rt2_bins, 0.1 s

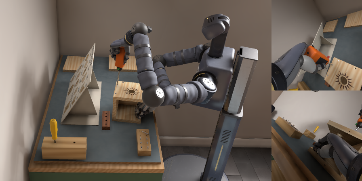R 350 268 38, 41 63 -66, 35 55 75, 0, tips 14 53 121, 22 57 126, 3 56 127, -12 51 122, -28 49 109. L 496 229 332, 6 3 -100, -92 38 -4, 34, tips 28 -21 124, 22 -73 125, 5 -67 124, -10 -43 56, -22 -42 51. Base. Camera 60 1582 1093, 20 -81 -55, -95 -29 8

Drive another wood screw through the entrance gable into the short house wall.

0 128 128 128 128 128 128 255 128 128 128 128 128 128 128 128 128 128 128 128 128 128 128 128 128 128 128 128 128 206 128 128 128 128 128 128 128 128 128 128 128 128 128 128 128 128 128 128
